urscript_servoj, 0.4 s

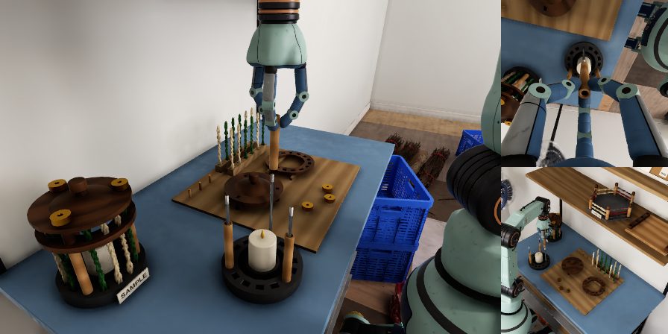R joints -22 -13 104 -4 78 -139, 312 115 1090, -1 0 -100, -95 31 1, 10, tips 0 -13 146, 11 7 146, -11 6 146. Torso joints 154. Base. Camera 103 558 1258, 44 -77 -47, -87 -50 0
servoj([-0.3895, -0.2260, 1.8218, -0.0706, 1.3674, -2.4301])
rq_move(237)
set_thumb([0.000, -0.013, 0.146])
set_index([0.011, 0.007, 0.146])
set_middle([-0.011, 0.006, 0.146])
set_torso([0.154])
set_base([0.000, 0.000, 0.0000])

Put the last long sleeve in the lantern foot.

servoj([-0.3840, -0.2147, 1.8775, -0.0702, 1.3012, -2.4307])
rq_move(255)
set_thumb([0.000, -0.003, 0.141])
set_index([-0.002, -0.001, 0.138])
set_middle([0.003, -0.001, 0.138])
set_base([0.000, 0.000, 0.0001])
